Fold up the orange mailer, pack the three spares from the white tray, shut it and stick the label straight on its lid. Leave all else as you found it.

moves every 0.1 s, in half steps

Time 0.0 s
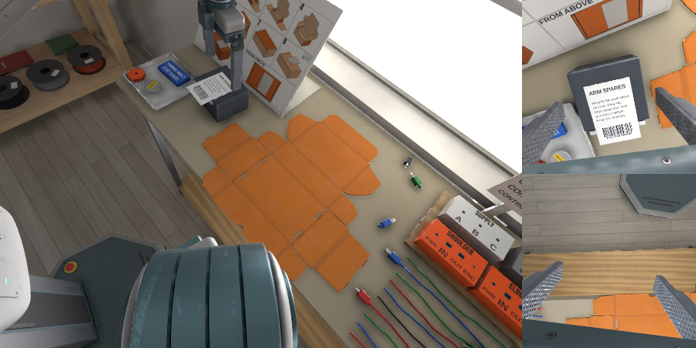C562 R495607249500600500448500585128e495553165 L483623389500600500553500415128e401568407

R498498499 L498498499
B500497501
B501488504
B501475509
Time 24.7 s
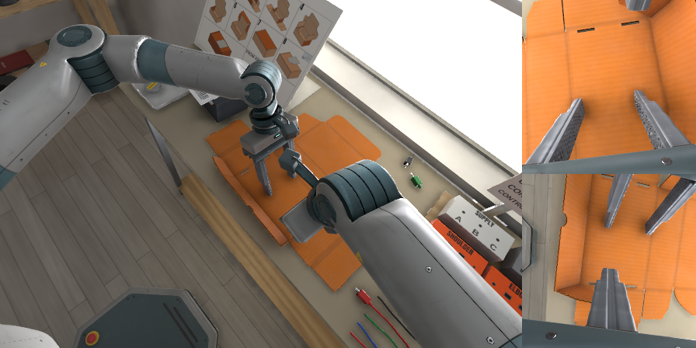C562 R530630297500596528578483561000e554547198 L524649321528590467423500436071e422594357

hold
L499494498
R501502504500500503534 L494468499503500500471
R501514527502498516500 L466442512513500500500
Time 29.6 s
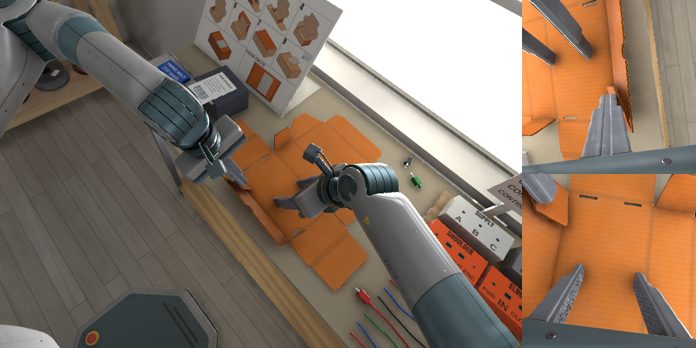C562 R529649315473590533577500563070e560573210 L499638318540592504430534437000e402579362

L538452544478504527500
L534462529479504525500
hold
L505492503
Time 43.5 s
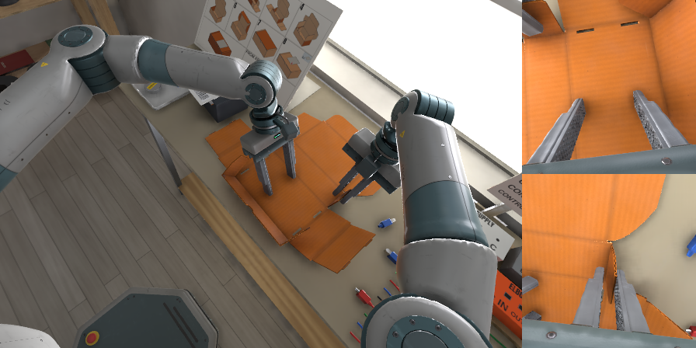C562 R559642311485598488563500422016e541571238 L524649321527590467423500437069e422594357

R497500500500498500485
hold
R500500500
hold
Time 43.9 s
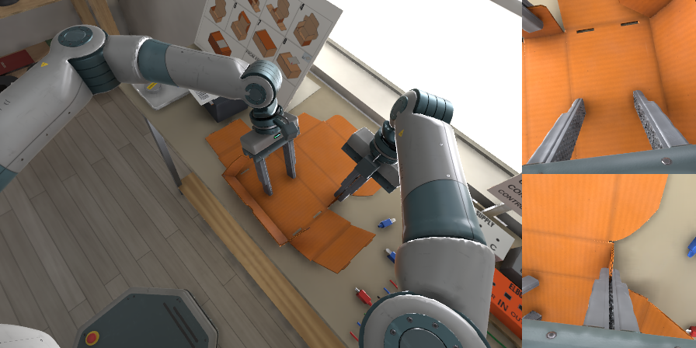C562 R559642311485598488563500423002e541571238 L524649321527590467423500437069e422594357

R500500500502500499500
R498496497508500491500
R496494495515500483500
R491490492524500473500e531424427
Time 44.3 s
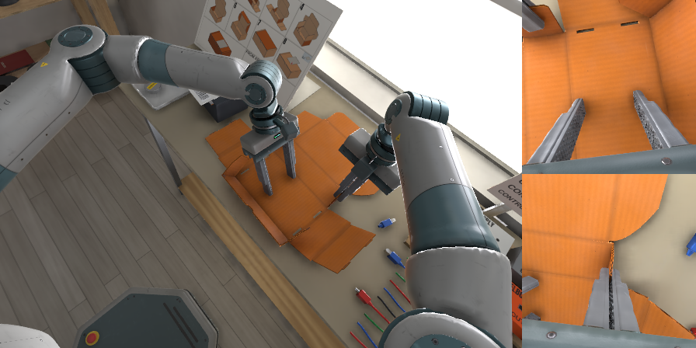C562 R559642311492599492563499423002e543568235 L524649321527590467423500437069e422594357

R490488490529500466500e526416418
R487488487534500460500
R483488485536500456500
R481488482541500452500
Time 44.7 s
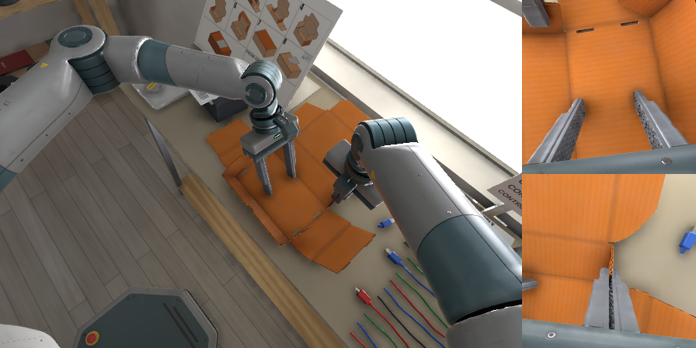C562 R557640309517598512563499422002e546552220 L524649321527590467423500437069e422594357

R477490480541500449500
R474492477543498448500
R474496477540498450500
R474500477538498455500
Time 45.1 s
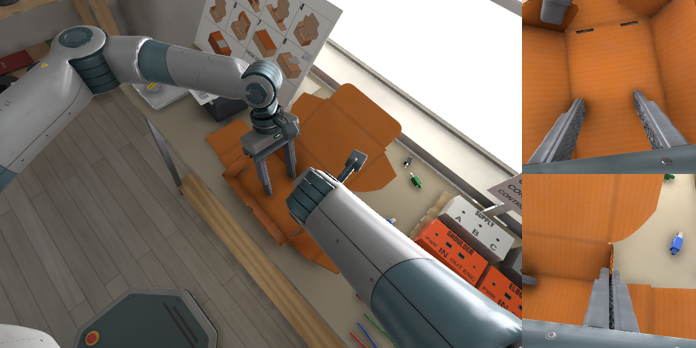C562 R554639306546581537563500422002e540536214 L524649321527590466422500437069e422594357

R474504477535498454500e507522515 L496502501e500494500
R475508479538498452500e544580524 L490468510e494476502
R476508483536498456500e558608525 L479430519504498502505e487456503
R484506490525498470500e543586522 L467396523505498503500e480440503
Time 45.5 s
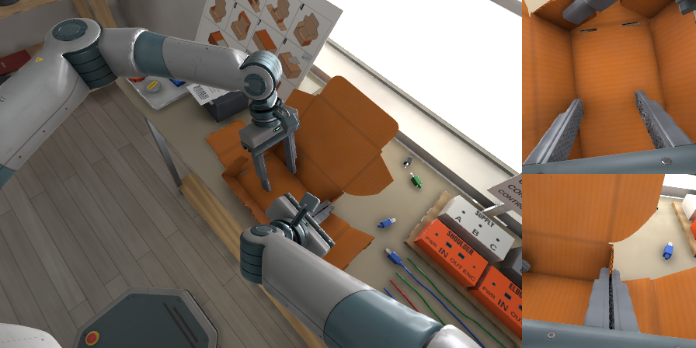C562 R550640303565555553563500423002e544544217 L522643323526591468422500437074e421591358

L452392526508500507511e474432503
L437398530510500510500e471434502
L429422539512500511540
L425462554509500508500
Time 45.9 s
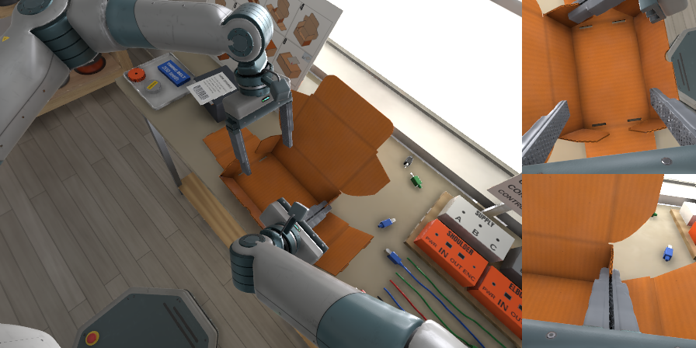C562 R549640303566551555564500423002e546549218 L512628329522594473423500437125e415580358

L434498558
L455510543
L479508522501500502500
hold
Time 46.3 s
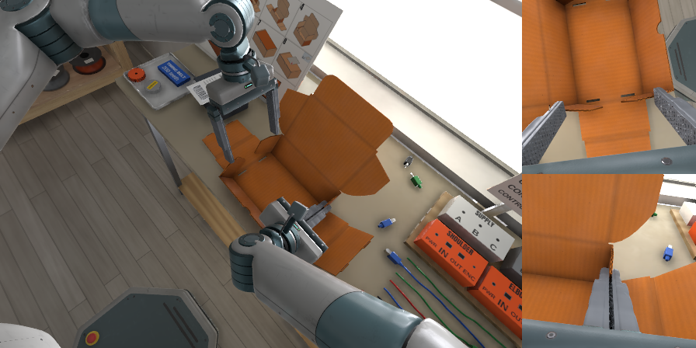C562 R549640303566551554564500423002e546549218 L505629336521594474423500437125e407581361

hold
hold
L496506495500500500504
L492514493500498500500
